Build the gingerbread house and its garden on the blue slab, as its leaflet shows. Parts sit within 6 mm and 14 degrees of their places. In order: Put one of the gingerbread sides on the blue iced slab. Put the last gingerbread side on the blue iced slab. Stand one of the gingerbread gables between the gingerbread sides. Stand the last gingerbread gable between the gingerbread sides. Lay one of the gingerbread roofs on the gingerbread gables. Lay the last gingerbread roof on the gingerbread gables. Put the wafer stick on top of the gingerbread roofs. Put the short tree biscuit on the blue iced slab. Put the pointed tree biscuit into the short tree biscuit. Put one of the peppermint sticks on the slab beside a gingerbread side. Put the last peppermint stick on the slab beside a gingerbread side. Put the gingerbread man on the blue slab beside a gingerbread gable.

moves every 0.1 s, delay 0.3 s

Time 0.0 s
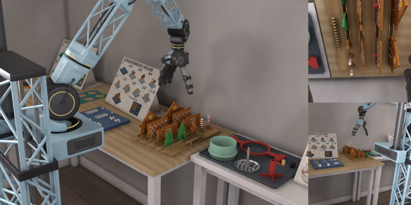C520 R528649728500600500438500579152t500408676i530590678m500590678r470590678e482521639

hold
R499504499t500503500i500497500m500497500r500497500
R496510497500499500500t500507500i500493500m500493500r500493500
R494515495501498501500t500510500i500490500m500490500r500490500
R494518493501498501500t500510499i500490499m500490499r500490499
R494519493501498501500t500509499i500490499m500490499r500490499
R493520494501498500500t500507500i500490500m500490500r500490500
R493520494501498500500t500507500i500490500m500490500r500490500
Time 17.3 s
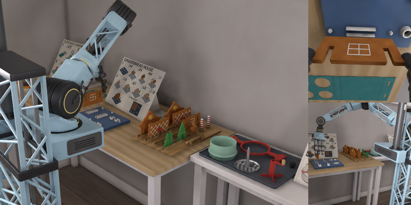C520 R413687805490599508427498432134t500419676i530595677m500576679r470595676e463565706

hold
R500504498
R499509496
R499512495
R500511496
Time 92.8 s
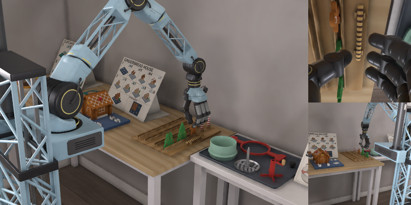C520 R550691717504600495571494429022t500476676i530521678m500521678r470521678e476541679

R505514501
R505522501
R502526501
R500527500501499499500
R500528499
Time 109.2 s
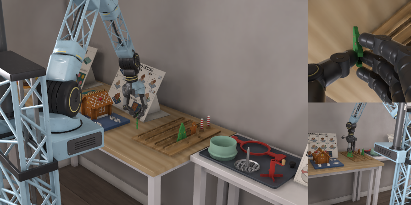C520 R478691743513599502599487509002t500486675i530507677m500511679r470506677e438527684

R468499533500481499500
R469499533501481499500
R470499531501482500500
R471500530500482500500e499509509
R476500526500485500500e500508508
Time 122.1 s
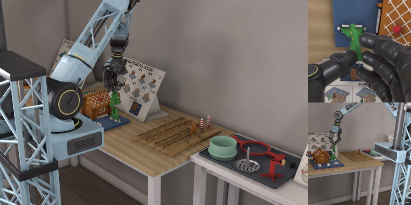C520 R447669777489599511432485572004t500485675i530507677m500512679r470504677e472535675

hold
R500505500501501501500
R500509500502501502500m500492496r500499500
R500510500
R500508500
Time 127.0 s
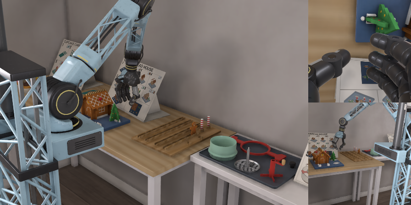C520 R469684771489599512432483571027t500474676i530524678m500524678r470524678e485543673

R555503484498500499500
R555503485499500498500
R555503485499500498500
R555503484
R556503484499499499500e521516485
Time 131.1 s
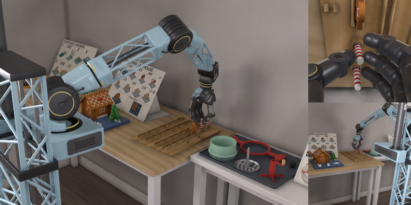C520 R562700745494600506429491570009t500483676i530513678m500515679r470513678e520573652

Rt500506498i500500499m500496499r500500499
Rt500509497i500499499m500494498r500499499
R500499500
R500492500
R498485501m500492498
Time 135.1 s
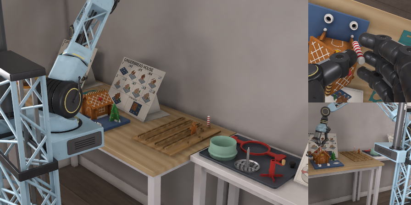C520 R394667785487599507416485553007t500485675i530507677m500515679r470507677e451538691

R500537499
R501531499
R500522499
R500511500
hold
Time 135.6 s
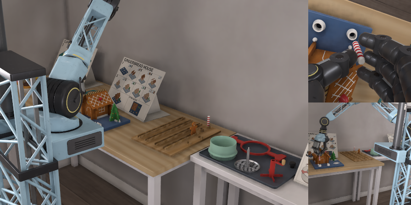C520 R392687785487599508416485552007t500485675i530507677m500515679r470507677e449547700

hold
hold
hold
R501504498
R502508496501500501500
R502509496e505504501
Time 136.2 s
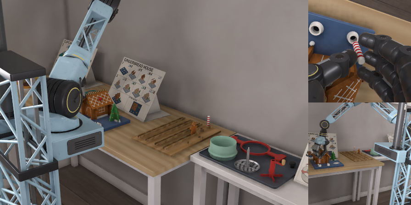C520 R392691785487599508416485552007t500485675i530507677m500515679r470507677e448550702

R501507498e503504501
R500506499e500504502
R499506500e499503503
R500507500e499503503
R500507500e499504503
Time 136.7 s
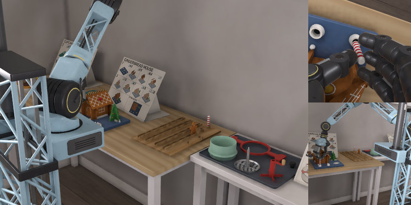C520 R393695784486599509416483552007t500485675i530507677m500515679r470507677e449551703

R500507499e500504502
R501506499e500503502
Re500502502
hold
hold
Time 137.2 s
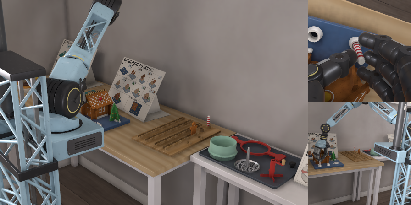C520 R392699784486599509416483552007t500485675i530507677m500515679r470507677e449553704

R500500500
Rt500504499m500492497
Rt500501500m500497499
Rt500499500m500501500
Ri500501500r500501500
Rt500499500i500502500m500501500r500502500
Rt500499500
Rt500497500i500504500m500503500r500504500
Rt500492499i500510500m500506499r500510500
Rt500490500i500514501m500508499r500514501
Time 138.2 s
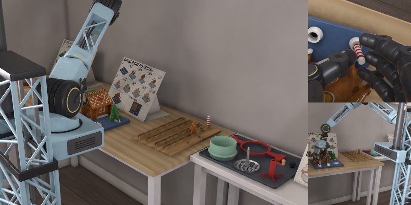C520 R392699784486599509416483552011t500483676i530508677m500517679r470508677e449554705

Ri500512501m500505499r500512501
Rt500496501
Rt500499500
hold
Rr500501500
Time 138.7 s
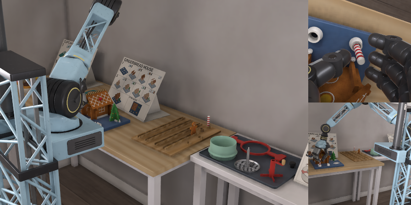C520 R392699784486599509416483552027t500474676i530522678m500524678r470522678e449554705

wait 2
R500498500
R500492500
R500483500
R501470499
R501459500
R503450499
R509449499
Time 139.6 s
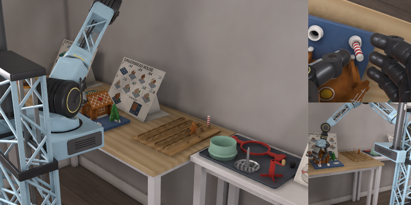C520 R392696784486599509416483552027t500474676i530524678m500524678r470524678e449552703

R524459496
R540474494
R552491492499500499500e529495481
R555501491
R556507490
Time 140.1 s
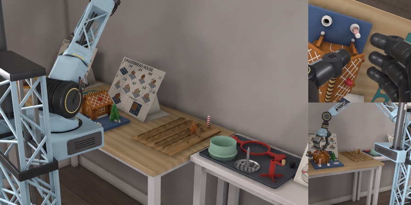C520 R397672784486599510416483552027t500474676i530524678m500524678r470524678e453540692

R556507491499499499500
R556507491
R555507491
R556507491
R556506491499500499500
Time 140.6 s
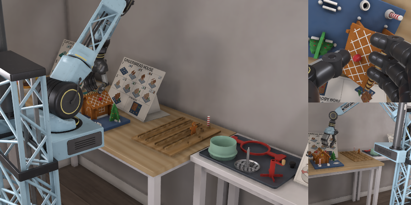C520 R426672779487599509416485552027t500474676i530524678m500524678r470524678e468539683

R556507491
R555507491
R556507491500500499500
R556506491e525511486
R555507491499499499500e525513487
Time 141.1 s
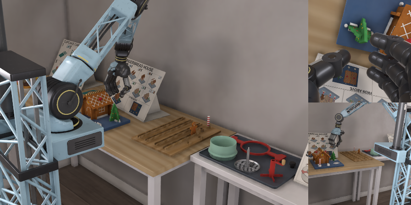C520 R455675775488599508415486551027t500474676i530524678m500524678r470524678e481542675

R555507490e523513488
R555507491e521513488
R555506491500500499500e520513488
R555506491e520514489
R555507491499500498500e519515490
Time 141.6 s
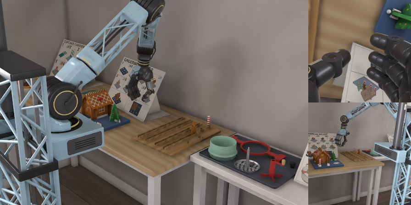C520 R485679770489599507415487550027t500474676i530524678m500524678r470524678e494548667

R555507491
R555507491
R555506491500500499500
R555507491
R555507491500499499500
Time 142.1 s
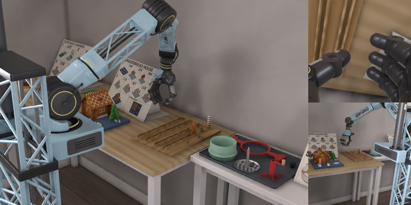C520 R514683765490599506414489550027t500474676i530524678m500524678r470524678e505556662

R556507491
R555507491499500498500
R555507491
R552506492
R548506492500500499500
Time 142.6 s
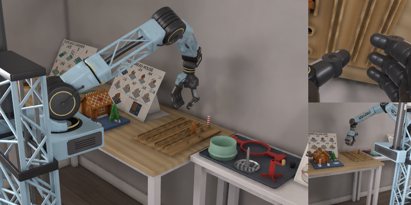C520 R543686760490599505414489549027t500474676i530524678m500524678r470524678e514567658

R537504494
R524503497
R512501499
hold
hold
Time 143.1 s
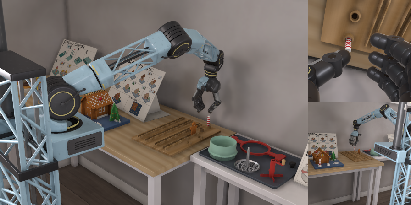C520 R569689756491600504414490549027t500474676i530524678m500524678r470524678e520580659

hold
hold
R500506499500499499500
R499513498e503506498
R499518498e504509499
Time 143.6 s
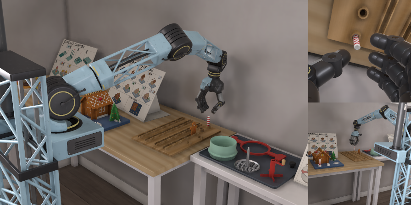C520 R572690756492600505414491549027t500474676i530524678m500524678r470524678e521582659

R500520499e503510501
R500518500e502510503
R499515500e502508502
R500507500e501504501
R500502500e500501500
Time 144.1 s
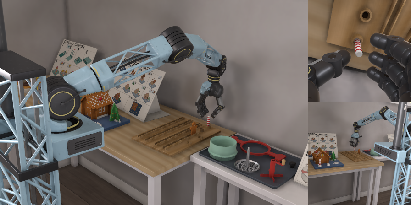C520 R572696755493600504413492549027t500474676i530524678m500524678r470524678e522585659

hold
hold
Rt500501500i500499500m500498500r500499500
Rt500505500i500496500m500495500r500496500
hold
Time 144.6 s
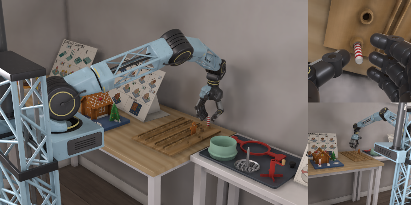C520 R572701755493600504413492549027t500474676i530524678m500524678r470524678e522588660

Ri500496500m500495500r500496500
Rt500504500i500496500m500495500r500496500
Rt500504500i500496500m500495500r500496500
Rt500504500i500496500m500495500r500496500
Rt500504500i500496500m500495500r500495500
Rt500504500i500496500m500495500
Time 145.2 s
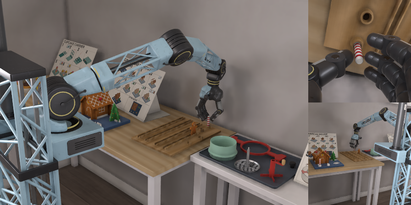C520 R572701755493600504413492549015t500479676i530518678m500517678r470519678e522587660

Rt500499500i500495500m500500499r500495500
Ri500495500m500500499r500495500
Ri500495500r500495500
Ri500495500r500495500
Rt500504499i500500499m500498500r500500499
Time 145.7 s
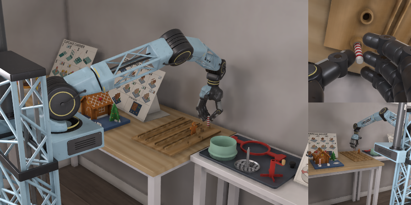C520 R572700755493600504413492549010t500482676i530512678m500515679r470512678e522587660

Rt500507498i500500499m500497499r500500499
Rt500509497i500500499m500495498r500500499
R500498500t500507497
R500492500t500506498i500498500m500493498r500498500
R498485500
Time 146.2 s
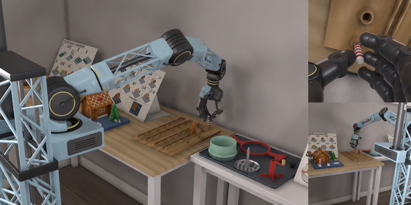C520 R572701755493600504413492549009t500483675i530508677m500515678r470508677e522587660

R487481501
R473481502m500492497
R459484504
R449488504500501501500
R444491505e488471497
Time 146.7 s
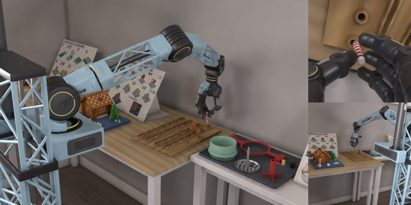C520 R569695756493600505413492549008t500485675i530507677m500516679r470507677e521583659

R443491505e487473498
R443491505500500501500
R443490506
R444490505500501502500
R444491505
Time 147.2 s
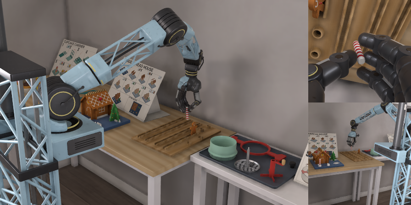C520 R541689758493600505414492550008t500485675i530506677m500515679r470506677e515567657

R444491505
R444491506501500501500
R443491505
R444491504500500502500
R443491505500500502500e483486508
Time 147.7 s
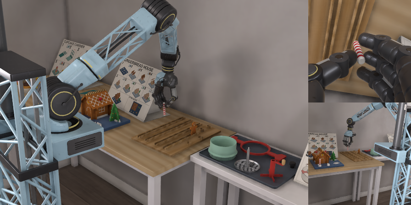C520 R511684761492600505414490550008t500485675i530506677m500515679r470506677e505554660

R444491505
R444491505500501501500
R444491505500501501500
R444491506
R444490505501500501500m500491497
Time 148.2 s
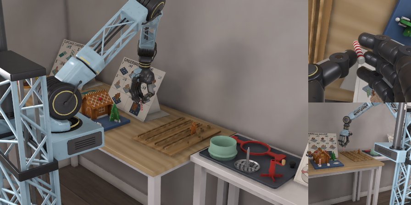C520 R481679763491599506415489551008t500485675i530506677m500515679r470506677e494544664

R443491505
R444491505500500502500
R444491505500500502500
R444491505
R443491505
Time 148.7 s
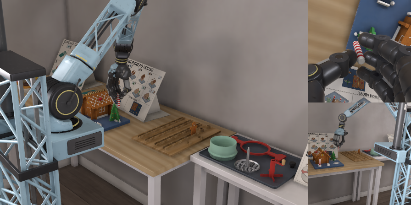C520 R451675766490599507415487551007t500485675i530506677m500515679r470506677e480536670

R443492505500501501500e476496512
R445495505
R449501504501500501500
R459516504501500501500
R473530503
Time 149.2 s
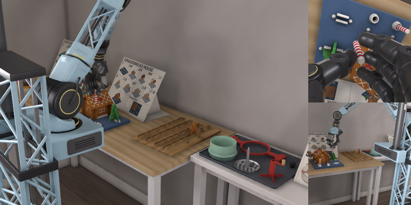C520 R421670769488599507416486553007t500485675i530506677m500515679r470506677e466532677

R488538501
R496538500
R499531500
R500523500
R500512499
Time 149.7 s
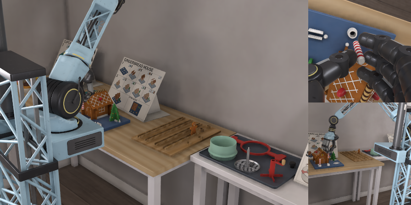C520 R406683770488599508416485553007t500485675i530506677m500515679r470506677e457537687

hold
hold
hold
R502504500
R503508499
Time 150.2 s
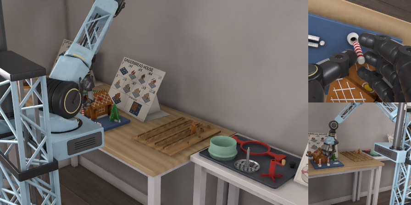C520 R405691770487599508416485553007t500485675i530506677m500515679r470506677e456542693

R503509499501500501500
R501507499
R501506499t500504499m500490496
R500507500
R500507500
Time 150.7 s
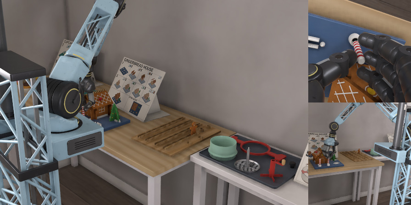C520 R406694770487599509416484552007t500485675i530506677m500515679r470506677e457543693

R500507500
R500506500
R500505500
R500503500
hold
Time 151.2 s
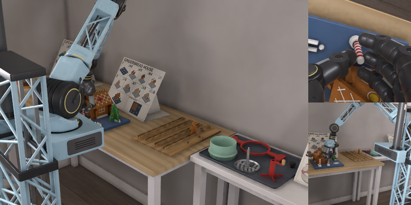C520 R406698770487599509416484552008t500484676i530506677m500515678r470506677e457545695

hold
Rt500504499m500493498
Rt500501500m500498499
Rt500499500m500501500
Ri500501500r500501500
Rt500499500i500502500r500502500
Rt500498500m500501500
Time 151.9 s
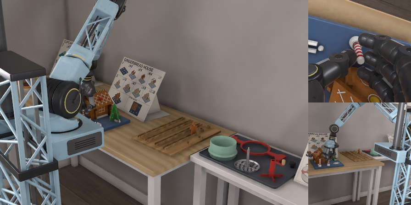C520 R406699770487599509416484552009t500484676i530506677m500515679r470506677e456546696

Rt500496500i500504500m500503500r500504500
Rt500493500i500509501m500507500r500509501
Rt500490500i500515501m500509500r500515501
Rt500493500m500506500
Rt500497500m500502499
hold
